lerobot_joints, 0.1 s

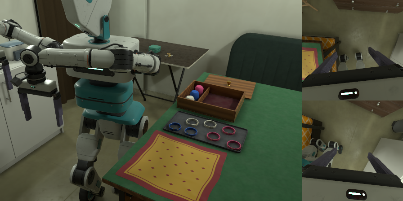R joints 40 108 -17 122 115 -102 26, 278 -425 227, 0 0 -100, 0 -100 0, 128. L joints 112 -2 -95 73 -68 91 -105, 435 -76 199, 0 0 -100, 0 -100 0, 128. Torso joints 290. Base. Camera 1189 545 766, -86 -22 -47, -27 96 3
{"right_j1.pos": 40.1, "right_j2.pos": 107.6, "right_j3.pos": -17.1, "right_j4.pos": 122.3, "right_j5.pos": 114.9, "right_j6.pos": -102.5, "right_j7.pos": 26.3, "right_grip.pos": 100, "left_j1.pos": 111.6, "left_j2.pos": -2.3, "left_j3.pos": -94.9, "left_j4.pos": 73.3, "left_j5.pos": -67.6, "left_j6.pos": 91.0, "left_j7.pos": -105.1, "left_grip.pos": 100, "t1.pos": 289.6, "forward.pos": 0.0, "left.pos": 0.0, "turn_left.pos": 0.0}

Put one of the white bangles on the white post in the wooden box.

{"right_j1.pos": 40.6, "right_j2.pos": 108.0, "right_j3.pos": -17.6, "right_j4.pos": 122.5, "right_j5.pos": 115.0, "right_j6.pos": -102.3, "right_j7.pos": 26.2, "right_grip.pos": 100, "left_j1.pos": 111.7, "left_j2.pos": -2.2, "left_j3.pos": -94.8, "left_j4.pos": 73.6, "left_j5.pos": -67.7, "left_j6.pos": 90.9, "left_j7.pos": -104.9, "left_grip.pos": 100, "t1.pos": 289.6, "forward.pos": 7.9, "left.pos": 0.0, "turn_left.pos": 0.1}
